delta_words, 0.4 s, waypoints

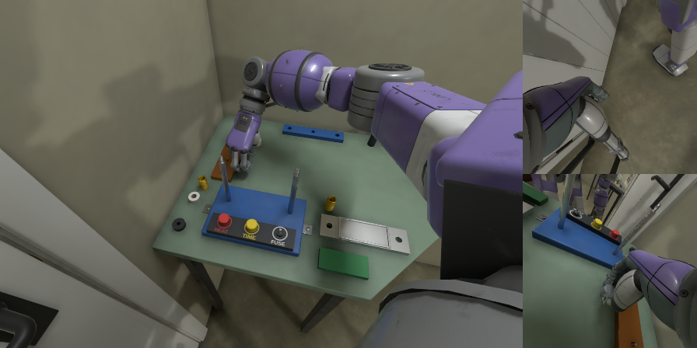R -38 477 440, 0 100 0, -47 0 -88, 15, tips 16 34 123, 24 64 125, 6 64 124, -10 41 58. L -165 904 -389, 29 76 -58, 57 -62 -54, 96, tips 15 12 123, 21 -106 124, 4 -106 125, -13 -107 122. Base. Head -42 50. Camera 1308, 0 77 64, 100 0 0

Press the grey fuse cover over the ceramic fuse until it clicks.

R right 8 up 33 near 9 tipaway 0 close 15t501518493i498490496m500491496r499502498 L right 0 B500500500
